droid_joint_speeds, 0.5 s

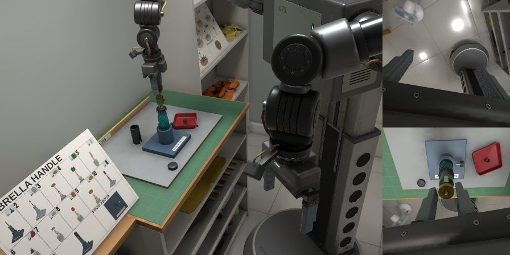R joints 114 46 -126 113 -66 8 -168, 477 -345 270, 0 0 -100, -62 -79 0, 32. L joints -36 130 29 112 -65 24 140, 453 442 382, 0 0 -100, 0 -100 0, 110. Torso joints 841. Base. Camera 757 845 902, -26 -79 -56, -92 37 -10

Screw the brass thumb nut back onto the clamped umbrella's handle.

[0.00, 0.00, 0.00, 0.00, 0.00, 0.00, 0.00, 0.83, 0.00, 0.00, 0.00, 0.00, 0.00, 0.00, 0.00, 0.00, 0.000, 0.000, 0.000, 0.000]
